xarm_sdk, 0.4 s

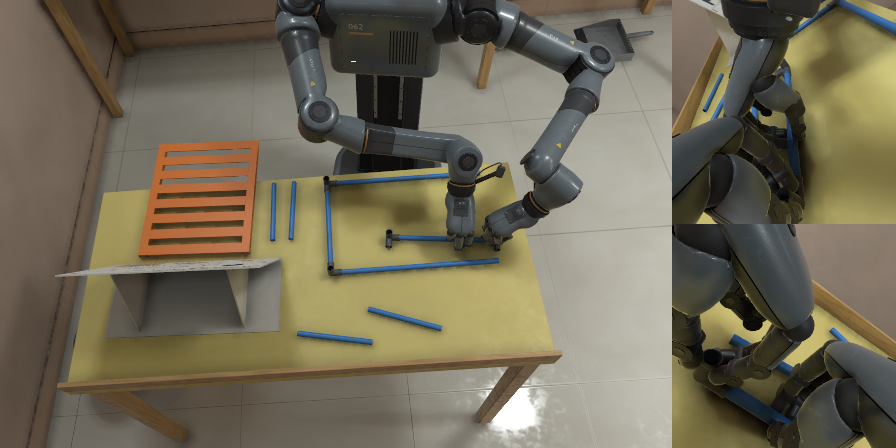R 501 234 796, -1 2 -100, 100 2 -1, 7, tips 17 36 122, 25 59 123, 6 60 124, -13 42 57. L 494 317 814, -2 2 -100, -40 91 3, 7, tips 17 -34 124, 24 -57 124, 6 -57 124, -14 -43 56. Base. Camera 1207 93 2051, -49 -12 -86, -14 99 -6
right.set_servo_cartesian([500.9, 233.6, 795.9, -179.3, -1.1, 90.9])
right.set_gripper_position(61)
right.move_thumb(16.8, 36.2, 121.9)
right.move_index(24.6, 59.1, 123.4)
right.move_middle(5.6, 60.1, 123.8)
right.move_ring(-13.5, 41.9, 57.0)
left.set_servo_cartesian([494.2, 317.3, 814.3, 178.4, -0.5, -156.1])
left.set_gripper_position(61)
left.move_thumb(16.6, -33.7, 123.5)
left.move_index(24.4, -57.1, 123.7)
left.move_middle(5.6, -57.0, 123.5)
left.move_ring(-13.6, -42.8, 56.4)
base.move(0.0, 0.0, 0.0)

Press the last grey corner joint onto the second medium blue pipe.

right.set_servo_cartesian([501.0, 243.1, 794.6, -179.3, -1.1, 90.8])
right.set_gripper_position(0)
right.move_thumb(19.9, 59.7, 111.4)
right.move_index(23.7, 49.7, 120.0)
right.move_middle(5.6, 44.9, 116.5)
right.move_ring(-13.2, 41.2, 57.5)
left.set_servo_cartesian([493.6, 315.6, 807.8, 178.1, -0.9, -156.1])
left.set_gripper_position(0)
left.move_thumb(18.2, -64.2, 109.7)
left.move_index(23.5, -47.9, 120.0)
left.move_middle(5.6, -39.1, 113.8)
left.move_ring(-13.4, -42.4, 56.7)
